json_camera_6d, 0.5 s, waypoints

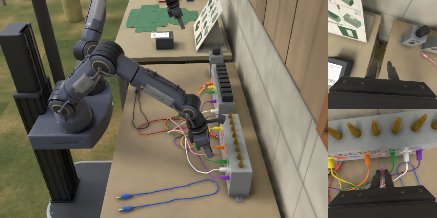R 168 162 1226, 37 76 54, -3 59 -81, 12. L 101 -462 1836, 38 72 59, 15 58 -80, 27. Base. Camera 1741, -4 -81 -59
{"right": {"position": [0.168, 0.162, 1.226], "rotation": [0.930, -0.276, -0.243, -0.035, 0.591, -0.806], "gripper": 0.012}, "left": {"position": [0.101, -0.462, 1.836], "rotation": [0.913, -0.393, -0.112, 0.151, 0.578, -0.802], "gripper": 0.027}, "base": [0.000, 0.000, 0.000]}

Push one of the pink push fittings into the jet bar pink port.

{"right": {"position": [0.170, 0.164, 1.229], "rotation": [0.930, -0.280, -0.237, -0.028, 0.590, -0.807], "gripper": 0.000}, "left": {"position": [0.101, -0.462, 1.837], "rotation": [0.913, -0.394, -0.111, 0.151, 0.577, -0.802], "gripper": 0.027}, "base": [0.000, 0.000, 0.000]}
